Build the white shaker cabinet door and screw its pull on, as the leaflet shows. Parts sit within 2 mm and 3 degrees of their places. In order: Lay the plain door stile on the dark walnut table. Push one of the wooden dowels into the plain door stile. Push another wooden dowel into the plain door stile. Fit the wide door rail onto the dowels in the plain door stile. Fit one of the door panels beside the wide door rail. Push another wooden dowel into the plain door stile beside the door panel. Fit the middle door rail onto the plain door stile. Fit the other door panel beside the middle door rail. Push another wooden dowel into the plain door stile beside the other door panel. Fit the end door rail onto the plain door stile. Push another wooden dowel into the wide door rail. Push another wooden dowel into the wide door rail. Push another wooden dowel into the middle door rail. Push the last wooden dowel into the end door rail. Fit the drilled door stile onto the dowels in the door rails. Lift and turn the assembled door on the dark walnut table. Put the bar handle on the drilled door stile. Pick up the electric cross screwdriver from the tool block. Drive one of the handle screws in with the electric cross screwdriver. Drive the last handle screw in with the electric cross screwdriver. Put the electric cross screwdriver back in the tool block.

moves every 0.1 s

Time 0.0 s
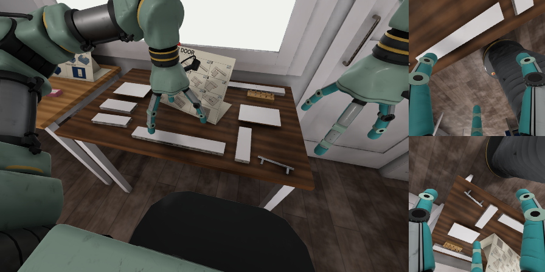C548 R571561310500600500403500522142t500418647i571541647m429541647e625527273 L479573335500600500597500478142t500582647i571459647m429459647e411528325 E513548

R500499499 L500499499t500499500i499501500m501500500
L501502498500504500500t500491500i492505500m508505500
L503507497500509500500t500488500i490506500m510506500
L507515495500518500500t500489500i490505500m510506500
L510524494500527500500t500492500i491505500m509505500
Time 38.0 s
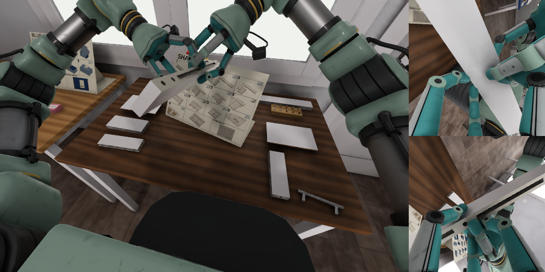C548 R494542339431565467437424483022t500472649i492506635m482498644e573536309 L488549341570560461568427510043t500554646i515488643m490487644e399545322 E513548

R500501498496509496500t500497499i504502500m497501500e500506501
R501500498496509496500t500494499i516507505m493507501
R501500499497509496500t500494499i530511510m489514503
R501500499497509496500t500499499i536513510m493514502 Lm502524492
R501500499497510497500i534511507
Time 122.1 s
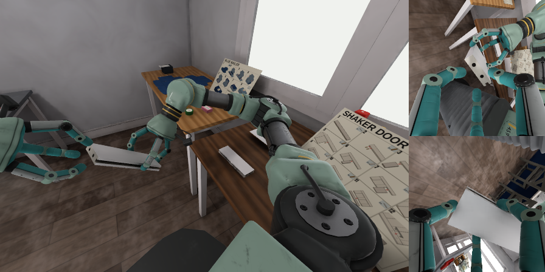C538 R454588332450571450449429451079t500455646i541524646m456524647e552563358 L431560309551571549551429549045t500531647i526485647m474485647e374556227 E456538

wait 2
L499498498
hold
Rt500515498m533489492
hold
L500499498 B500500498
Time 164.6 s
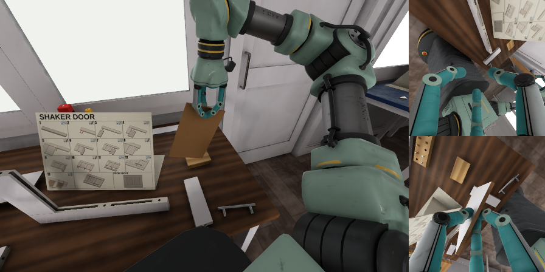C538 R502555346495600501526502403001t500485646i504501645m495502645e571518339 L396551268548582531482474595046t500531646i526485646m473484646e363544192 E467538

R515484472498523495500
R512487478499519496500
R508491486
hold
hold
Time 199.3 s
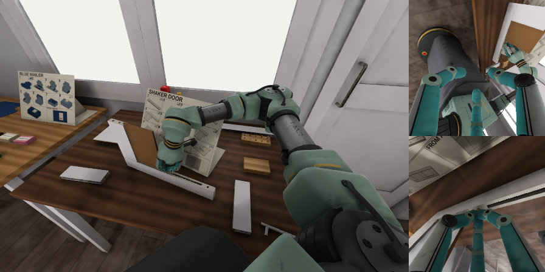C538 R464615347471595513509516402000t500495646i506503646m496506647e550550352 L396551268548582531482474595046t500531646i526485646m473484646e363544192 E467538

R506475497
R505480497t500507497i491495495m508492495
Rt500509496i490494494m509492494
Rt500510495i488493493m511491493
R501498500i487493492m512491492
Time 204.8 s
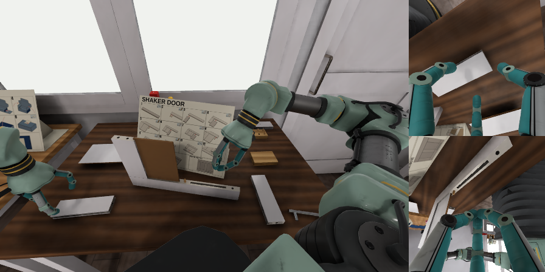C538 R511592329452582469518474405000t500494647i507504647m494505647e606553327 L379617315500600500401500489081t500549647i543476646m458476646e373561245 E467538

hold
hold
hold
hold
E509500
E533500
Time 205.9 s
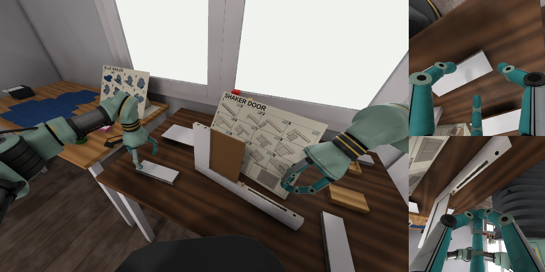C538 R563592308442582499465474410000t500494646i507504647m494505647e643553256 L444617366500600500410500544081t500549647i543476646m458476646e401561310 E499538

E603500
Ri496498498 E567500
hold
hold
hold
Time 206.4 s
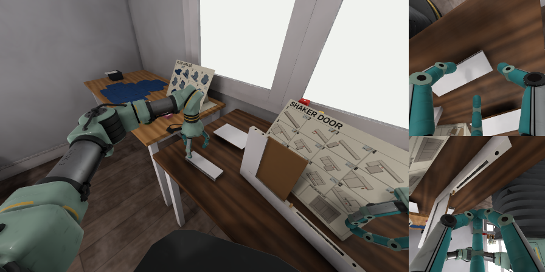C538 R584592286445582516440474424000t500494646i507504647m494505647e645553213 L487617377500600500427500568081t500549647i543476646m458476646e430561336 E516538

hold
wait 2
L499507499
L499517499
L499530499
L499538499
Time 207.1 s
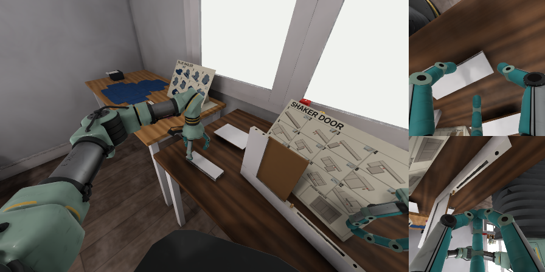C538 R584592286445582516440474424000t500494646i507504647m494505647e644553212 L488621377500600500427500568081t500549647i543476646m458476646e430563336 E516538

L500536499
L499529498
L499517498
L499508499
hold
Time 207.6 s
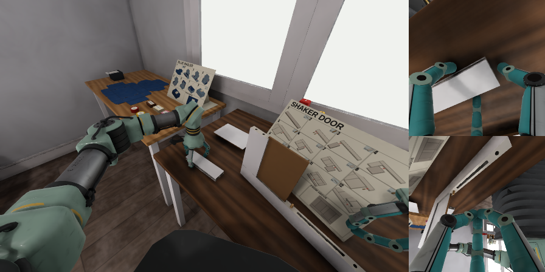C538 R584592286445582516440474424000t500494646i507504647m494505647e644553212 L488632376500600500427500568081t500549647i543476646m458476646e431570335 E516538

hold
L499499499
hold
Lt500495500i495502500m504503500
hold
Lt500495500m504502500
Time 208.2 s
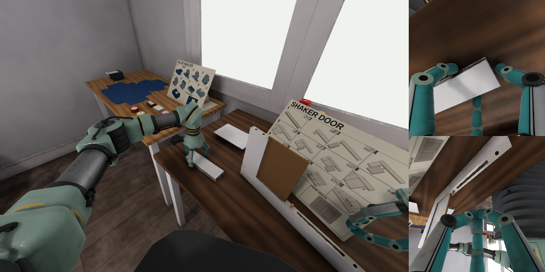C538 R584592286445582516440474424000t500494646i507504647m494505647e645553212 L488632376500600500427500568074t500545647i539477646m461478646e431570335 E516538

Lt500495500i496503500m504502500
Lt500495500i496503500m504502500
Lt500495500i496503500m504502500
Lt500495500i496502500m504502500
Lt500495500i496502500m504502500
Lt500497499i495502499m504502499
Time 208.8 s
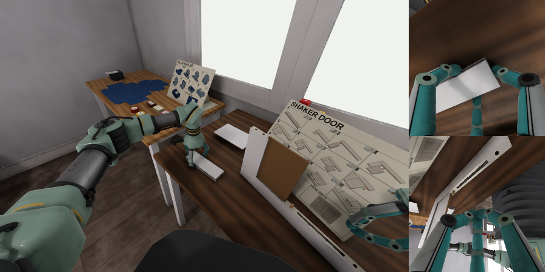C538 R584592286445582516440474424000t500494646i507504647m494505647e645553212 L488632376500600500427500568062t500538647i535480647m465480647e431570335 E516538

Lt500489497i484509496m515509496
Lt500481493i475515490m525514490
Lt500479493i472516488m528515489
hold
Lm527511489
Lt500483494i472514488
hold
Li473513489m527510490
hold
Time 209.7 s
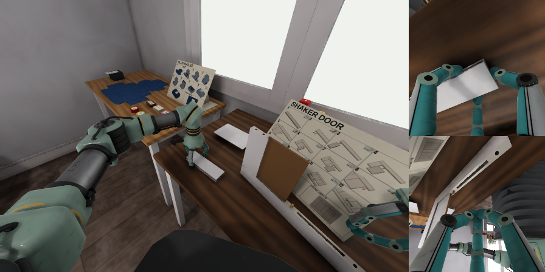C538 R584592286445582516440474424000t500494646i507504647m494505647e644553212 L488632376500600500427500568054t500533645i533483646m468483646e431570335 E516538

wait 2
R494492502504496499500t500501499i498500498m501497498 L499492499
R488484506509491497500t500490500i507505500m491503500 L499484499500500499500i472512489m528509490
R479472513517484495500t500480500i517511500m481509500 L500469498
R473462518524478493500t500478500i520512501m479511501 L503457495498500497500
R467455521528474491500t500484500 L512445486494500493500
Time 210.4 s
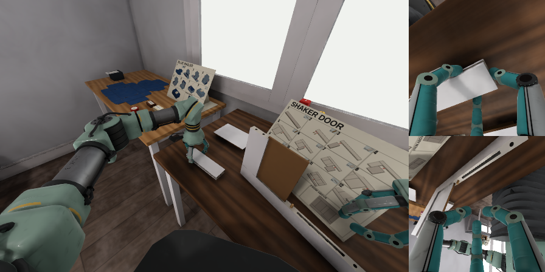C538 R579585289446581521450488414031t500476647i520513647m480512647e644551217 L488625376500600500427500568054t500532645i533482646m468482646e430566335 E516538

R465451523531471489500i507504500 L521439475489501489500
R463449524532471488500m498501500 L529436465484502485500
R463448525532470487500 L534436459482502483500
R462448525532471486500i500499500e490472542 L536437457481502482500t500485495i471512488m529509489
R462448525532471485500 L537438456480502481500
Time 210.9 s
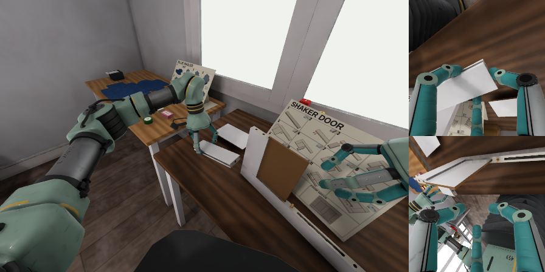C538 R566566300448578533488532406047t500468646i527516647m473516647e642543232 L500602364518597482430526567054t500532645i533482646m468482646e431557336 E516538

R462449524532471484500 L537438456480502481500
R463449524531472483500 L537439456480502480500
R464450524530473482500 L536440456481502481500
R465452523529475482500 L535443458482502481500
R470459519524479485500 L529451464485502484500t500487496i470511488e518510502
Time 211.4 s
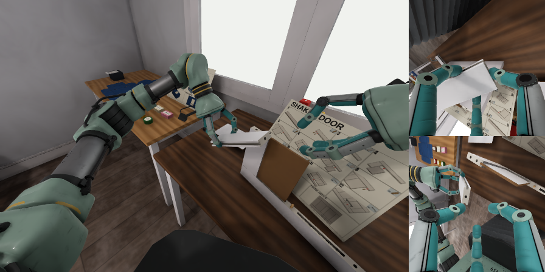C538 R553548309450574545528563428047t500468646i527516647m473516647e635530247 L514580348539583460441556559054t500531645i533482646m469481646e436557337 E516538

R476468514519483488500 L523461471488501487500e518512502
R486480508512490493500 L514475482492501492500e513509501
Le507504500
L502495495
hold
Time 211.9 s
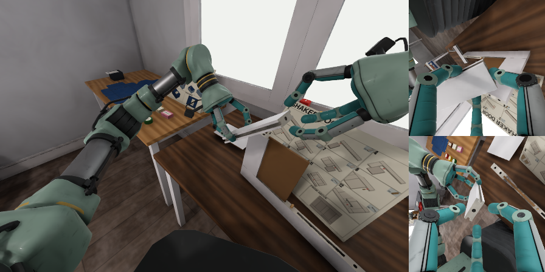C538 R546539314451571551549571449047t500468646i527516647m473516647e631524252 L522568339549571449451570551055t500532645i533482646m468481646e440560337 E516538

R499499499500500500500 L499499498
hold
R497501500
R494505502501501500500
R490511505502501500500
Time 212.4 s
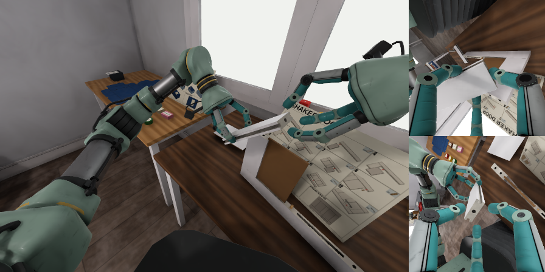C538 R546540314451570551549571449047t500468646i527516647m473516647e631525253 L522569339549571449451571551055t500532645i533482646m468481646e440561337 E516538

R486515508 Lt500488496i469510488m529509489
R486516509502501500500
R487514509
R491510506501500500500
R495505503
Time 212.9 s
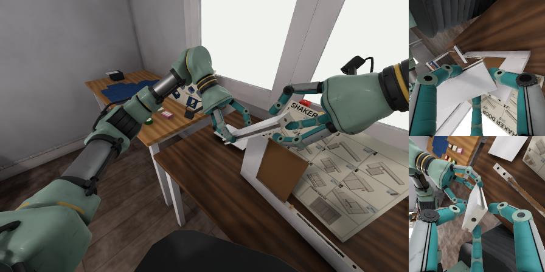C538 R541545317451569553548572450047t500468646i527516647m473516647e629527257 L522569339549571449451571551055t500532645i533481646m468481646e440561337 E516538

hold
hold
Lt500489497i469510488m529508489
hold
Rt500504500i496498500m505497500
Rt500505500i495497500
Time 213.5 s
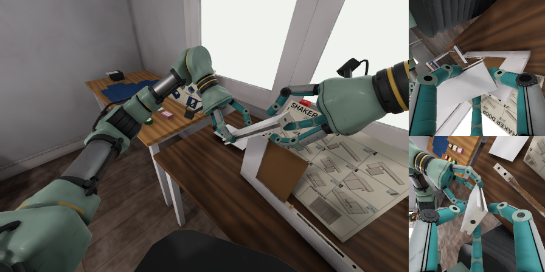C538 R541547318451569553548572450045t500469646i527515647m474515647e629527258 L522569339549571449451571551055t500532645i533481646m468481646e440561337 E516538

Rm505497500
Rt500505500i495497500m505497500
Rt500505500i495497500m505497500
Rt500505500i495497500m505497500
Rt500505500i495497500m505497499
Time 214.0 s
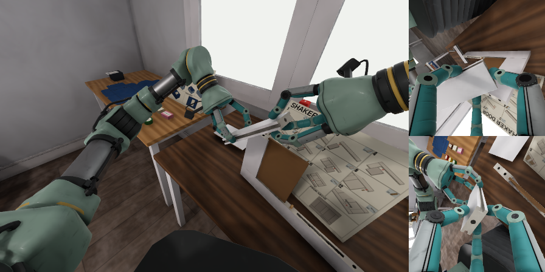C538 R541547318451569553548572450030t500477647i520511647m481511647e629527258 L522569339549571449451571551055t500532645i533481646m468481646e440561337 E516538

Rt500499500i495497500m506497500 Lt500490497i469509487m530508488
R499499499t500499500i495497500m501499500
Ri494496499
Ri494496499m499500499
Ri494496499
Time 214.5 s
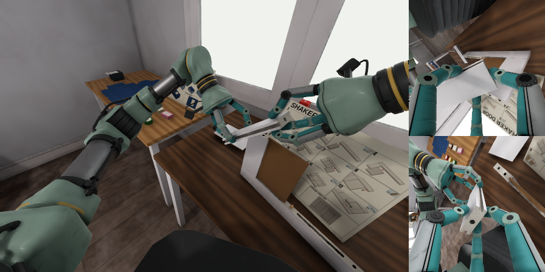C538 R541546318451569553548572450023t500476647i514509647m484510647e629527258 L522569339549571449451571551055t500532645i533481646m468481646e440561337 E516538

Ri494496499
Ri494496499
Ri494495499
Ri494495499 Lt500491497i468508487m530507488
Rt500506498i494495496m504497498
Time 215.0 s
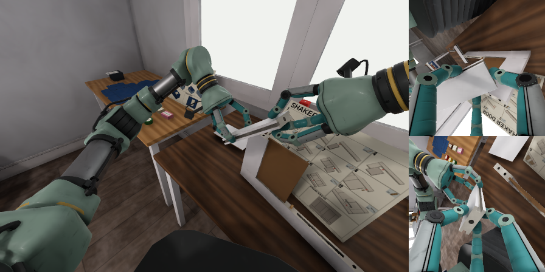C538 R541547318451569553548572450021t500475647i509507648m484510646e629527258 L522569339549571449451571551055t500532645i533481646m469481646e440561337 E516538

Rt500515494i483489488m515491492
Rt500523489i475483478m524486484
Rt500525487i475481477m523486483
Rt500525487i478481479m519486486 Lt500492498
Ri479481480m518487487
Rm517486487 Li467508487
hold
hold
Li467507487
Ri480480480
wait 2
Ri480479480m516485487 Lt500496499i484506496m515505496
Lt500501500i500500501m501500500
Lt500502500i501499500m499499500
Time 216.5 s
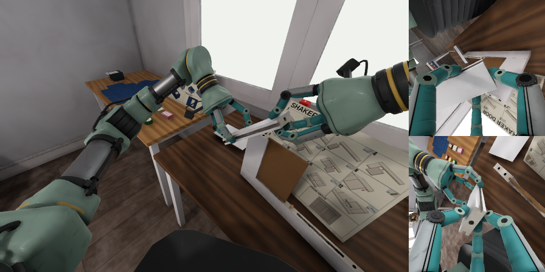C538 R541547318451569553548572450010t500477646i503506645m492506643e629527258 L522569339549571449451571551057t500532646i534481646m468480646e440561337 E516538

Lt500503500i501499500m498499500
Ri481478481m515485488 Lt500503500i502498500m498498500
Lt500510500i506496500m494497500
Lt500515501i512492500m488493500
Ri483478481m520487484 Li509495500m490495500
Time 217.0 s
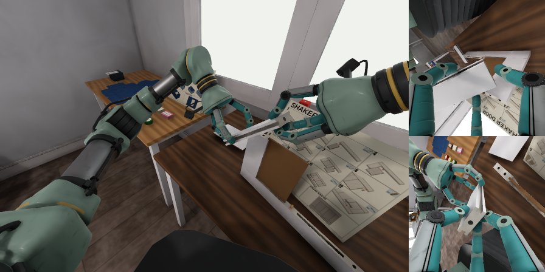C538 R541547318451569553548572450010t500477646i502506645m491506643e629527258 L522569339549571449451571551081t500546646i543475647m458475646e440561337 E516538

Li503498500m495498500
Lt500503500
hold
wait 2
Rt500526486i484477482m520487485
hold
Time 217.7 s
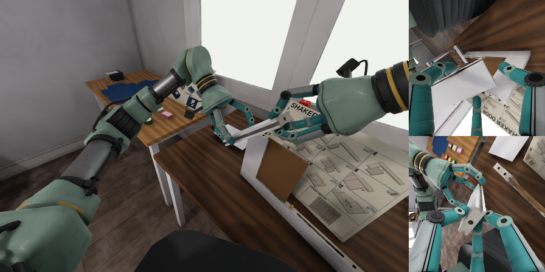C538 R541547318451569553548572450010t500477646i502506645m492506643e629527258 L522569339549571449451571551086t500551647i544474647m455474646e440561337 E516538

hold
L498497500
L496493503
L491485508
L485476514
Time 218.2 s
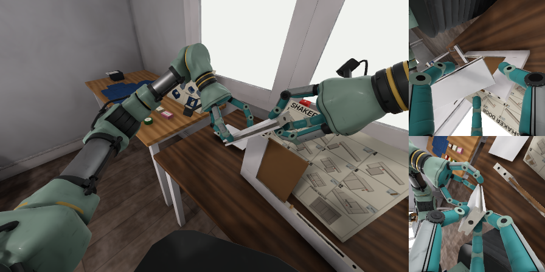C538 R541547318451569553548572450010t500477646i503506645m492506643e629527258 L521567340549571449451571551086t500551647i544474647m455474646e440559337 E516538

L472471515502499500500
Ri485476483 L456469510505498499500
R500499497498502501500 L439472500510497499500
R501500495495505502500 L427478489513496498500
R503502491489510503500 L420484480516495499500
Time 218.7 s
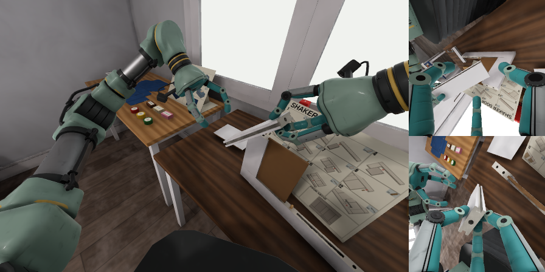C538 R541547317452570552546571447010t500477646i503506645m492506643e629527258 L501557342551575458450566556086t500551647i544474647m455474646e425551334 E516538

R506505487484515504500 L418489475516495499500
R509508484479520505500 L419491474517495499500
R511509482477523505500 L421491475516495499500
R512509481476526505500 L430492477514496499500
R513509480476527504500 L443493481511497499500
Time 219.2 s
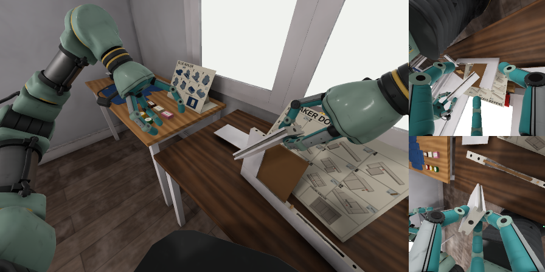C538 R545550312459580544526556422010t500477646i503506645m492506643e629524258 L473554335555580478447554565086t500551647i544474647m455474646e395551320 E516538

R513510480477528503500i486476483 L461495486508498500500
R513510481477529502500 L478497492
R513510481478529502500
R513510481479530501500
R513510480480530500500t500525488i476483478
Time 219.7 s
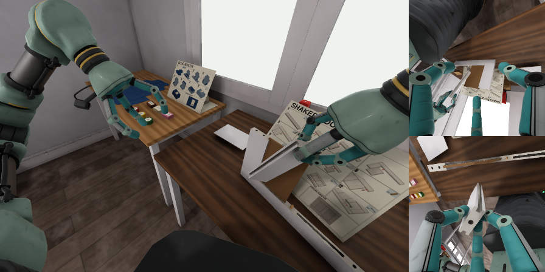C538 R550555305471591531490529405010t500477646i504505646m493506643e628521257 L463553332555582484446550568086t500551647i544474647m455474646e386551312 E516538

R512510480481531498500e495489500
R512510479482531497500e494489500
R511510480483532497500e494490501
R512510480483532496500
R512510481484533495500
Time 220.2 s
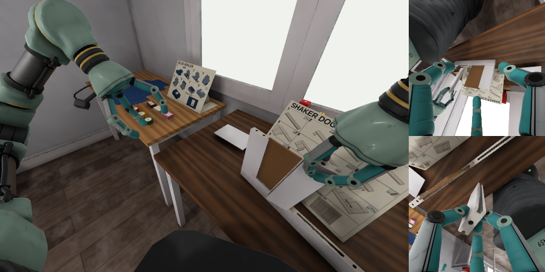C538 R556560296486598515447505416010t500477647i503506645m493506643e626517257 L463553332555582484446550568086t500551647i544474647m455474646e386551313 E516538

R514512482485533494500
R517513485486533493500 L501499498
R525517496488529493500
R537522513491523494500
R542524525494515495500
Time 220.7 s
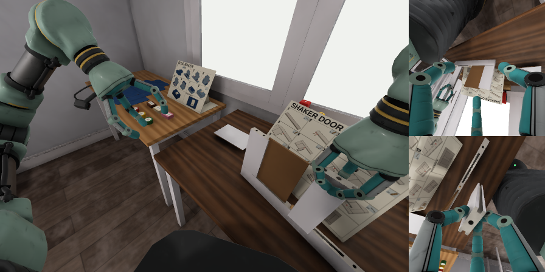C538 R565567295498600501418499443010t500477647i503506645m492506643e626517258 L463553332555582484446550568086t500551647i544474647m455474646e387551313 E516538

R539522529497508497500
R529515522
R516508513i478481479
hold
hold
